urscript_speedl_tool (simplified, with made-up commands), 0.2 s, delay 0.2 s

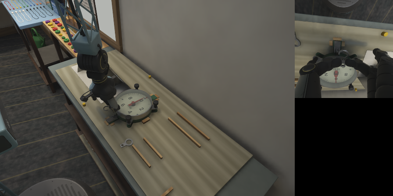R -166 635 614, 7 99 15, -65 -7 76, 8, tips 0 -18 159, 30 95 176, 0 13 161, -30 94 176. Camera 722, 1 69 72, 100 -1 0

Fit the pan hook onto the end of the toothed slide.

speedl(in_tool([0.000, 0.000, 0.000, 0.00, 0.00, 0.00]), a=5)
rq_move(255)
set_thumb([0.000, 0.000, 0.000])
set_index([0.000, 0.000, 0.000])
set_middle([0.000, 0.000, 0.000])
set_ring([0.000, 0.000, 0.000])
